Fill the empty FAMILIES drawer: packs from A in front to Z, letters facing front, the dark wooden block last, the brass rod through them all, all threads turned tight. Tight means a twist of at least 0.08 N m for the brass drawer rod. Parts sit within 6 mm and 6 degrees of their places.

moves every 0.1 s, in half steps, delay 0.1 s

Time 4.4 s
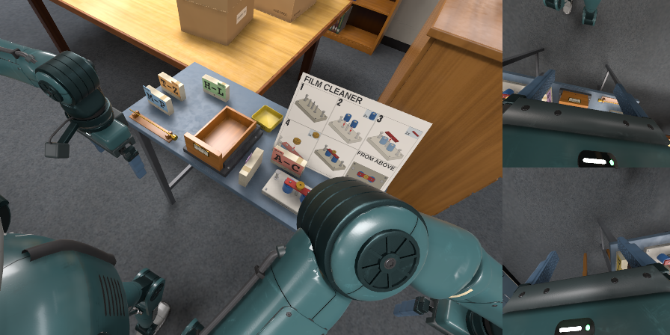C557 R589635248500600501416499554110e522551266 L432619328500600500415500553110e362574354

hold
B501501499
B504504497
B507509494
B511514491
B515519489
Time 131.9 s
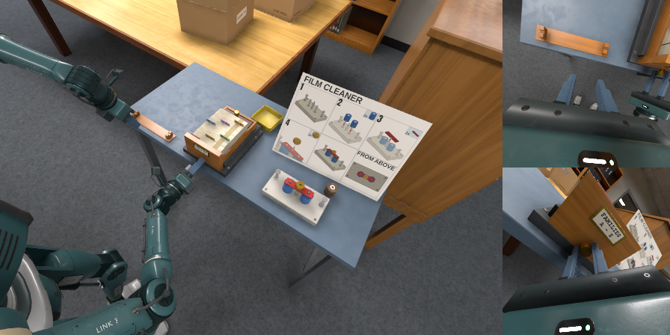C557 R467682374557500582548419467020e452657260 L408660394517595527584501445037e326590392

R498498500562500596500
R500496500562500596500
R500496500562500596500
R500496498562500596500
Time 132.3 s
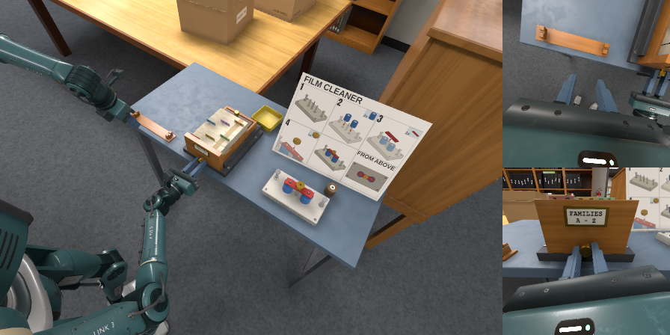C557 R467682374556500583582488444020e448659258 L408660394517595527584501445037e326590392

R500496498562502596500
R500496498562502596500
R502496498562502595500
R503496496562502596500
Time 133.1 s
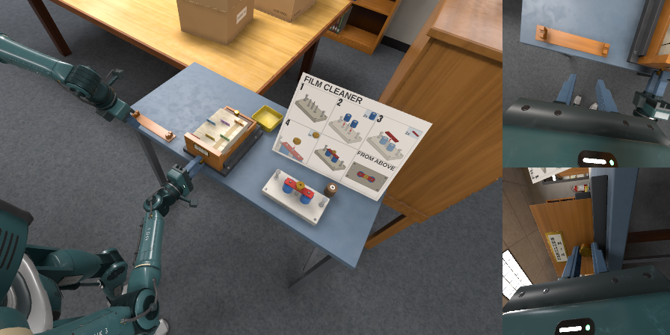C557 R466682374556500583501600499020e442662257 L408660394517595527584501446037e326591392

R503500496560502596500
R503500496560502596500
R503502496560500598500
R503502496562500598500
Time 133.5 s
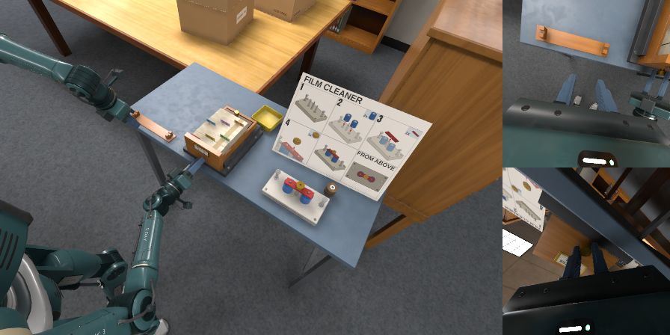C557 R467681374556499583440569542020e440663256 L408660394517595527584501445037e326591392

R502502498562500598500
R500500498562500598500
R500500498562500598500
R500500500562500596500
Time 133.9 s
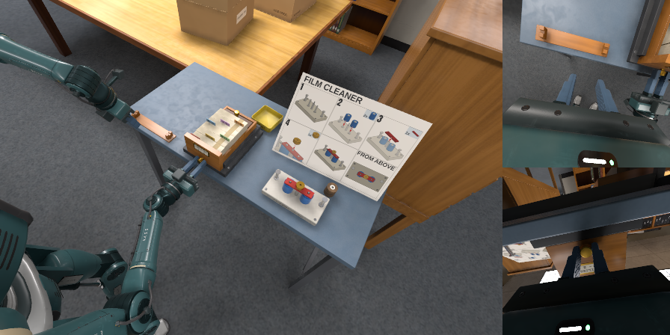C557 R467682374557500582418492556021e438664256 L408660394517595527584501445037e326591392

R500500500549500576500
R500500500526500540500
hold
hold
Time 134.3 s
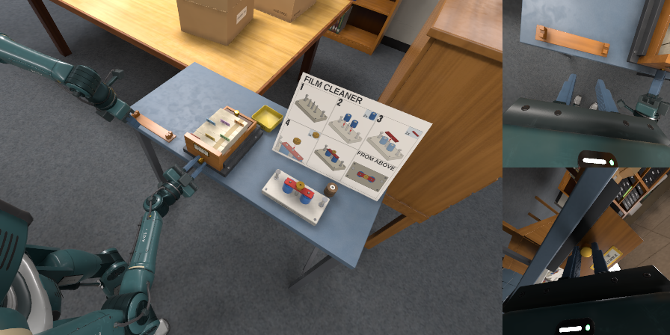C557 R467682374557500582437436544020e437664255 L408659394517595527584501445037e326591392

hold
R498500500500500500516
hold
hold
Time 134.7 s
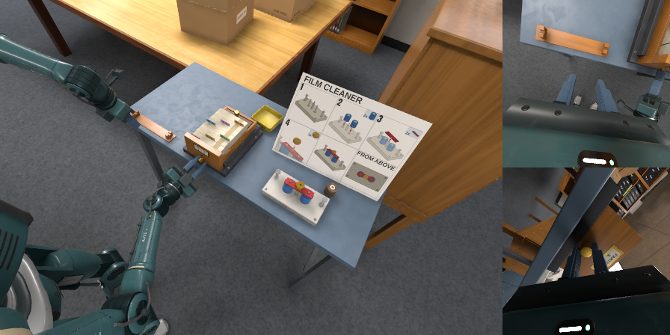C557 R467682374557500582437436543025e437664255 L408660394517595527584501446037e326591392

R500500500
hold
hold
R493500491500500500508
R482500473
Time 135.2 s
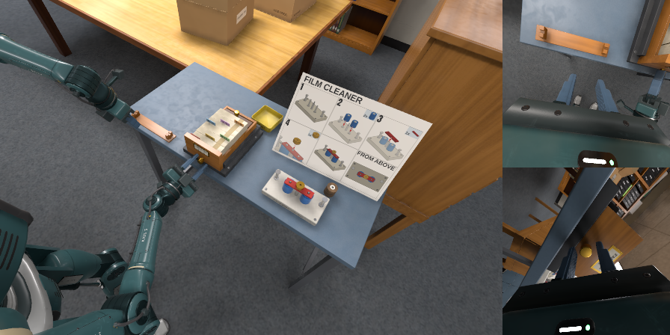C557 R467682374557500582437435543036e437664255 L408660394517595527584501446037e326591392

R467500448
R451500426
R449500425502500500500
R460500441e490510444
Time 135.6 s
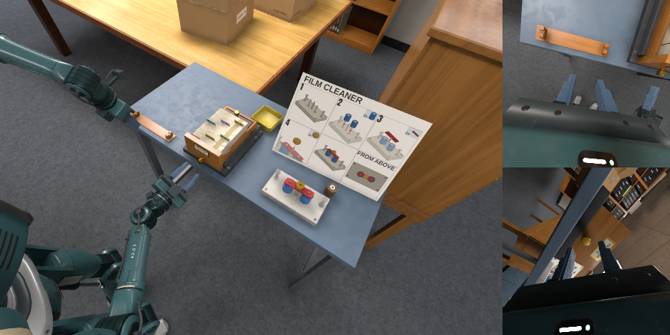C557 R458682361556501583437435544044e434668245 L408660394517595527584501445037e326591392

R477498466
R490500484
hold
R500500500
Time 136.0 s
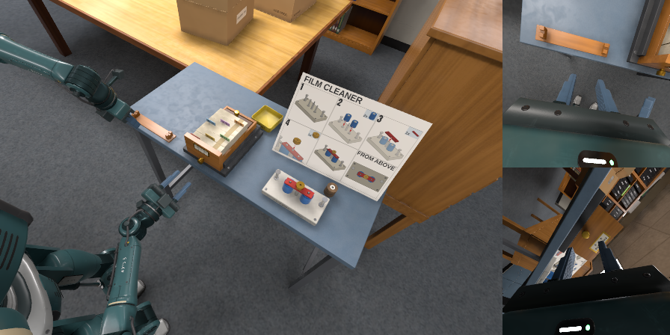C557 R454682355557500582437435543044e432669237 L408659394517595527584501446037e326591392

hold
hold
hold
hold
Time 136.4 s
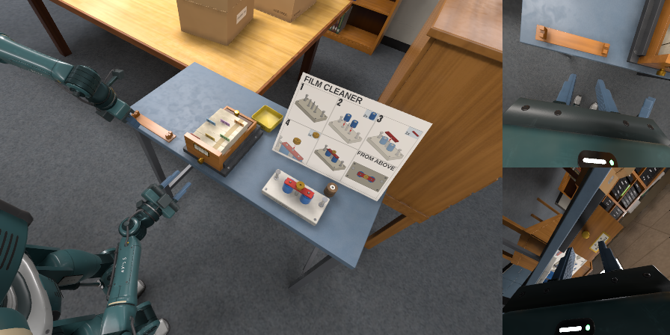C557 R454682355557500582437435543044e432669237 L408660394517595527584501446037e326591392

hold
hold
hold
hold
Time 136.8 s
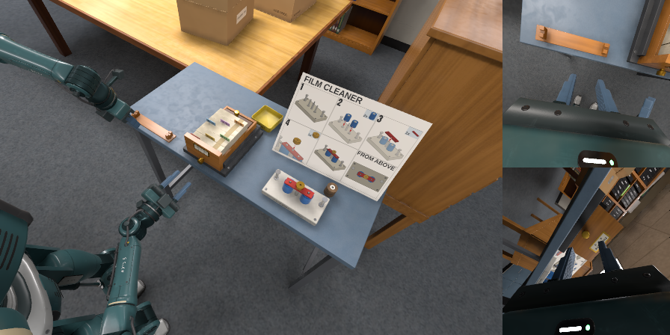C557 R454682355557500582437435543044e432669237 L408659394517595527584501446037e326591392

done
